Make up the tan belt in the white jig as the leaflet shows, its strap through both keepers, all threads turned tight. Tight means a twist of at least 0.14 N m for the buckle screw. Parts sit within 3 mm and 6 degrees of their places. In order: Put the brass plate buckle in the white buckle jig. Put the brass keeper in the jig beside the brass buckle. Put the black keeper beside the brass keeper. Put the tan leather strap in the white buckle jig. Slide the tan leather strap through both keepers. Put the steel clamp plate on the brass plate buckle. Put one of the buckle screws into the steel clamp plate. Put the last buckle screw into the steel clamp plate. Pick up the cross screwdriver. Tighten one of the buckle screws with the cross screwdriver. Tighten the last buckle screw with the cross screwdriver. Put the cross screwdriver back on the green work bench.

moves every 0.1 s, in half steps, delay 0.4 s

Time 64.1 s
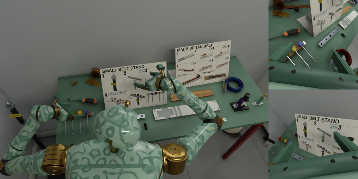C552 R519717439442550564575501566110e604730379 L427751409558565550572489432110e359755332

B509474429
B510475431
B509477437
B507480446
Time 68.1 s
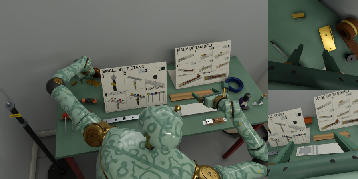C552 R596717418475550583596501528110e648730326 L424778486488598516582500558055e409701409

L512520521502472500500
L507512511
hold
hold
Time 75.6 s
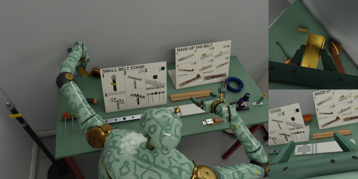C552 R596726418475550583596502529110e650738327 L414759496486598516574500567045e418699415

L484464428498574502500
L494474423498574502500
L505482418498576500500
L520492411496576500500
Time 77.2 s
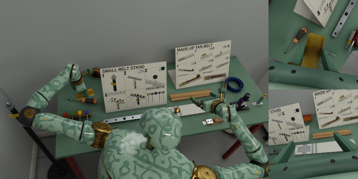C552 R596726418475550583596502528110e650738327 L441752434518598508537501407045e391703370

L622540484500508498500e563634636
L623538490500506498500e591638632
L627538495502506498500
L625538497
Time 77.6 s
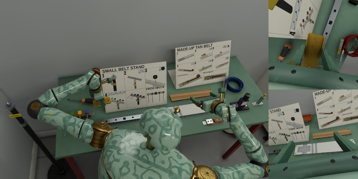C552 R596726418475550583596501528110e650738327 L466761428519598505526500404045e395718392

L625536499
L624534501500502498500
L622534504500504498500
L622536506
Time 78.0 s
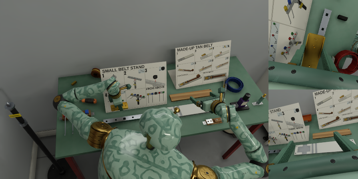C552 R596726418475550583596501528110e650738327 L493770427520598505522500402045e418742417

L624536511e612504530
L623534513e606488525
L619530516e603486517
L609528515e596494506
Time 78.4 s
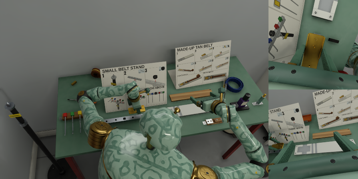C552 R596726418475550583596501528110e650738327 L516777428520598504520500402045e438749427

L597524516e584490501
L573518514e562492497
L547512510500500498500
L522506506
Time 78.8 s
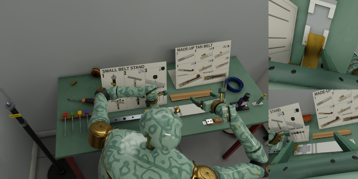C552 R597726418475550583596501528110e650738327 L543785430519598504520500402045e462748433

L506502503
hold
hold
hold
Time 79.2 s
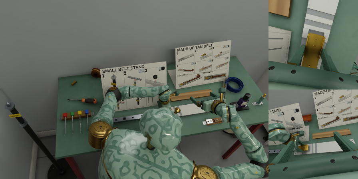C552 R597726418475550583596502528110e650738327 L559789433520598504520500402045e477746432

hold
hold
L498500500
hold
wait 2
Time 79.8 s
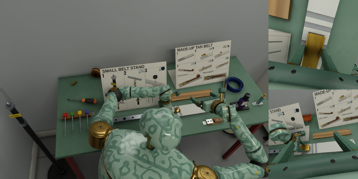C552 R596726418475550583596502528110e650738327 L560789433520598504520500402045e478747432

L500504498
L502512498
L502514498
L500510500
L500506500
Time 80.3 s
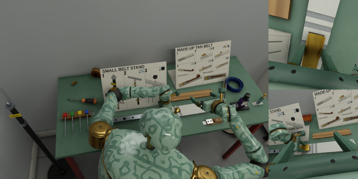C552 R596726418475550583596502528110e650738327 L560790434520598504520500402045e477747432

hold
L500502498
hold
hold
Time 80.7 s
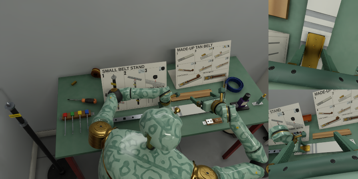C552 R596726418475550583596502528110e650738327 L560793434520598504520500402045e478749431

L498498500
hold
L498500498
hold
L500500498
hold
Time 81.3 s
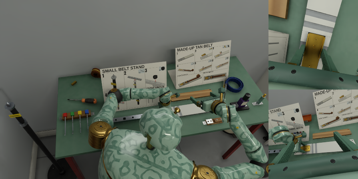C552 R596726418475550583596502528110e650738327 L560793434520598504520500402045e478749431

L500500500
L500500500
L498500500
L498500498
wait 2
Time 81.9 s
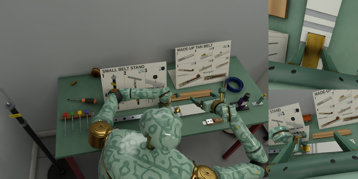C552 R596726418475550583596502528110e650738327 L561794434520598504520500402045e478749431

hold
L500500500500500500510
hold
hold
hold
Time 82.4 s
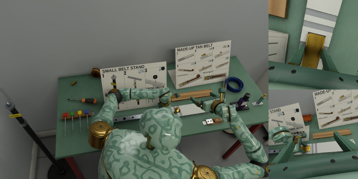C552 R596726418475550583596502528110e650738327 L560794433520598504520500402045e477749431

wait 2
L496490500
L492476499
L478456500
L458432498
L436418497500498498500
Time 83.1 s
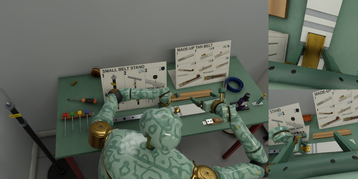C552 R596726418475550583596502528110e650738327 L560794434520598504520500402055e477749431

L418416493500494498500
L405420490500492500500
L395428489500492500500
L388438491500490498503e399478487
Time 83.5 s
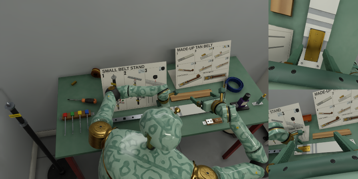C552 R597726418475550583596502529110e650738327 L554783433521598505520500402055e469742434

L384444492500488498500
L382452494500484498500
L380458498500482498500
L375464501500478496500
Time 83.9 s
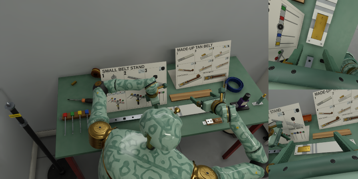C552 R597726418475550583596502529110e650738327 L533767431523597507526501403055e449735434

L375470505500474496500
L373478509500470496500
L374484513502468496503
L374490521504462496500
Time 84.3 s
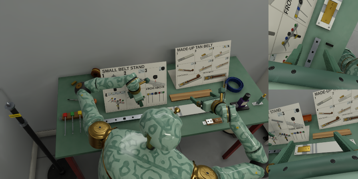C552 R597726418474550583596502529110e650738327 L511758431524596510536501407058e431731428

L373496529504456494500
L375504535504452494500e439450366
L378512544506448495500e462464386
L383520554510440495500
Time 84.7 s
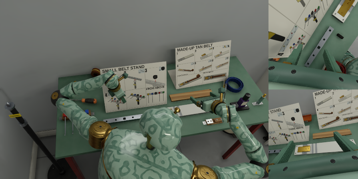C552 R596726418474550583596502529110e650738327 L484753433526595517555500416060e404726407

L386528561510436497500
L390536565510432497500
L400540570512430499500
L409546575514428501500e502514522
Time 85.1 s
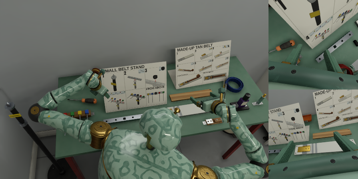C552 R596726418475550583596502529110e650738327 L454754442521593531584499445061e390714375

L417550577512428503500
L421552582512426503500
L427556582512428505500
L430560586511430507500
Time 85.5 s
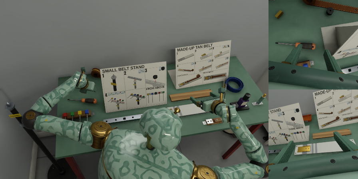C552 R596726418475550583596502528110e650738327 L431762456504589544600499493061e389714372

L432564589509432507500
L439562583507440507500
L443558577507452507500
L455544562505470506500
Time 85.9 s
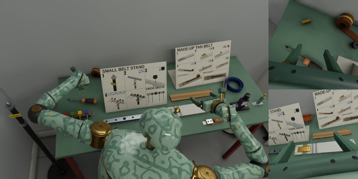C552 R596726418475550583596502528110e650738327 L416772471481586547592499539061e391718383

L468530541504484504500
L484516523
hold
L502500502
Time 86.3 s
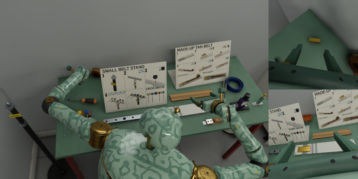C552 R596726418475550583596501528110e650738327 L400786491457583536564499576061e402730404

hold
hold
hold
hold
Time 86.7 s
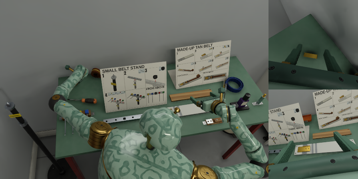C552 R596726418475550583596501528110e650738327 L396789495455582535561500579061e404732406

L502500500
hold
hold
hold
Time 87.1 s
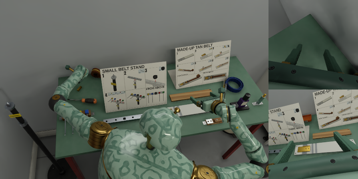C552 R596726418475550583596502528110e650738327 L396789495455582536561499579061e404732406

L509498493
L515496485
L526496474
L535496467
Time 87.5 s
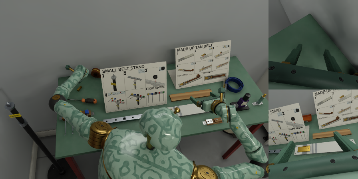C552 R596726418475550583596502528110e650738327 L397790495455582536561500579061e404732406

L539496463
L539496463
L531498470
L520500480
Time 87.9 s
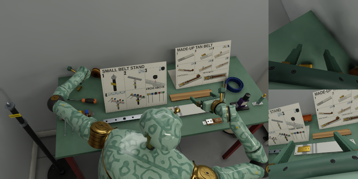C552 R596726418475550583596502528110e650738327 L401789491455582536561499579061e403731405

L509500491
hold
hold
hold
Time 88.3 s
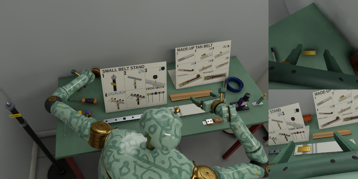C552 R596726418475550583596502528110e650738327 L409788484455582536561499579061e401729402

L498504498498492498500
L496508498497486494500
L496510498497484494500
L494510496497482494500
L494510496497482494500
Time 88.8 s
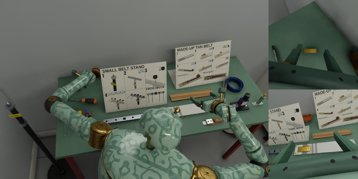C552 R596726418475550583596502528110e650738327 L409789484455582535561500579061e401730402

L494510497497484494500
L496510498496488496500
L498510498
L500510498500498500500
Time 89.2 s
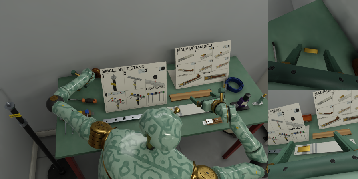C552 R596726418475550583596502528110e650738327 L408791483455585528552499586061e402731404

L500510498
L500510500
L500510500
L500510500
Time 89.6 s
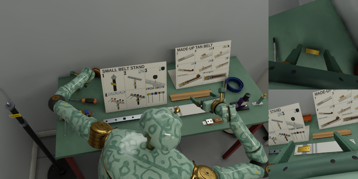C552 R596726418475550583596502528110e650738327 L407793483455587522544500590061e404732406

L498510498
L498510498
L500500500
L500500498
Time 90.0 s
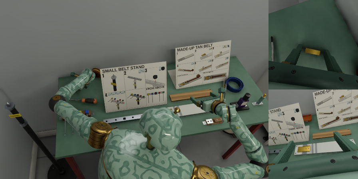C552 R596726418475550583596502528110e650738327 L407796483455587522543500590061e404733406

hold
hold
hold
hold
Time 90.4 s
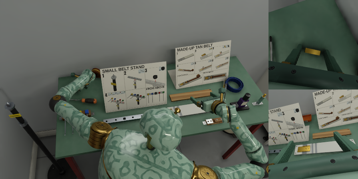C552 R597726418475550583596502528110e650738327 L407796483455586522543500590061e404733406

L498496498
L498494498500500500460
L500494500500500500460
L500496500500500500460
L500498500500500500490
L500498500500500500490
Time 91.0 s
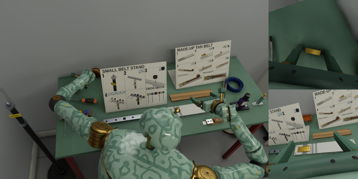C552 R596726418475550583596502528110e650738327 L407796483455587522543499590061e404733406

L500500500500500500490
hold
hold
hold
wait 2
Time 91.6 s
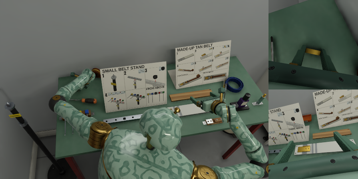C552 R596726418475550583596502528110e650738327 L407796483455587522543500590041e404733406

L498482498
L498462496500504500500
L503432490500518500500
L508408483500532500500
L512398473498550498500
L521402464498564498500
L530412458498572498500
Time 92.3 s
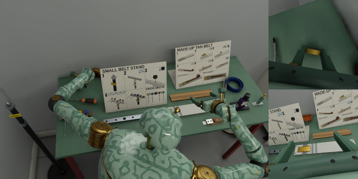C552 R596726418475550583596502528110e650738327 L407792483455587523544500590041e403732405

L536424455498576498500
L542434453498576498500
L548440450498576498500e482482434
L557448449498574498500
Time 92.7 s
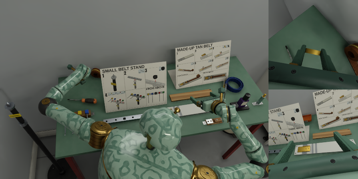C552 R596726418475550583596502528110e650738327 L410772477466587536572500569041e396722393

L563454447498574498500
L573458444498576500500
L583462441498576500500
L598468438498576500500e500506500
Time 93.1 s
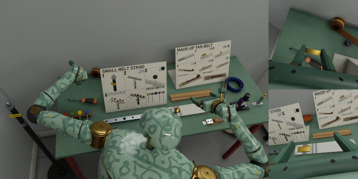C552 R596726418475550583596502528110e650738327 L419757467490587548598500520041e390715378

L607474441498572498500e504512522
L617482444496568498500e507512541
L623490446498562498500e513514559
L628498453498554500500
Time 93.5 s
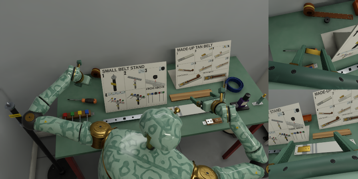C552 R596726418475550583596502528110e650738327 L434748455516588545594501465041e389714370

L630504459500546498500
L629514465498538498500
L629518471498534498500
L630522477500528498500
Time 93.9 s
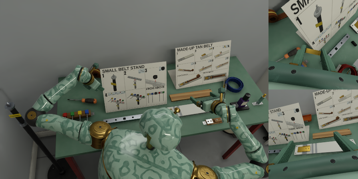C552 R596726418475550583596502528110e650738327 L458744444535588531566500425041e390716377

L628526483500522498500
L628530487500518498500e598536599
L625534491502514496500e605530583
L623538494502512496500e607530569
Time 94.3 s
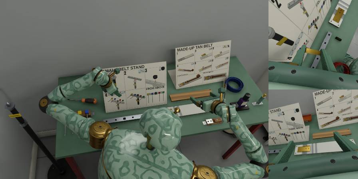C552 R596726418475550583596501528110e650738327 L489747436543588518539500408041e404725407

L623542498500510496500
L622546500500506498500
L618550502502504498500
L616556506502504496500
